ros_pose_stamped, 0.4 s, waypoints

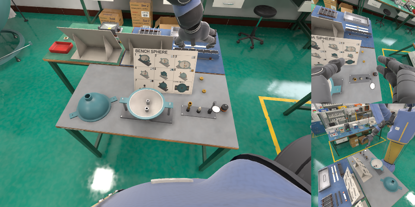R 676 -341 466, 47 -46 -76, -42 -87 26, 90, tips 0 -63 177, 15 50 178, -15 50 178. Head -13 55. Camera 126 -22 872, 55 -13 -82, -23 -97 0
pose: {position: {x: 0.6759, y: -0.3407, z: 0.4661}, orientation: {x: 0.922, y: -0.168, z: 0.290, w: 0.194}}
gripper: {position: 0.0904}
thumb: {thumb_x: 0.0000, thumb_y: -0.0626, thumb_z: 0.1767}
index: {index_x: 0.0152, index_y: 0.0504, index_z: 0.1779}
middle: {middle_x: -0.0152, middle_y: 0.0504, middle_z: 0.1779}
head: {pan: -0.233, tilt: 0.961}

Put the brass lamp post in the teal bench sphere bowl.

pose: {position: {x: 0.6664, y: -0.3479, z: 0.3705}, orientation: {x: 0.953, y: -0.172, z: 0.208, w: 0.136}}
gripper: {position: 0.0582}
thumb: {thumb_x: 0.0000, thumb_y: -0.0464, thumb_z: 0.1767}
index: {index_x: 0.0152, index_y: 0.0314, index_z: 0.1780}
middle: {middle_x: -0.0152, middle_y: 0.0314, middle_z: 0.1780}
